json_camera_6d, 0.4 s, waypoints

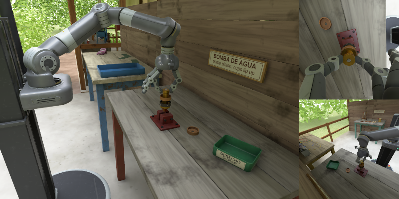R 80 -52 928, -1 92 40, -100 2 -7, 28, tips 0 -27 176, 30 110 168, 0 24 178, -30 110 167. Camera 1334, 1 -92 -40
{"arm": {"position": [0.080, -0.052, 0.928], "rotation": [0.073, 0.398, -0.914, -0.997, 0.021, -0.070], "gripper": 0.028, "thumb": [0.000, -0.027, 0.176], "index": [0.030, 0.110, 0.168], "middle": [0.000, 0.024, 0.178], "ring": [-0.030, 0.110, 0.167]}}

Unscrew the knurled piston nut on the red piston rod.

{"arm": {"position": [0.080, -0.053, 0.927], "rotation": [0.814, 0.240, -0.530, -0.581, 0.319, -0.749], "gripper": 0.014, "thumb": [0.000, -0.017, 0.173], "index": [0.030, 0.097, 0.175], "middle": [0.000, 0.009, 0.173], "ring": [-0.030, 0.099, 0.174]}}
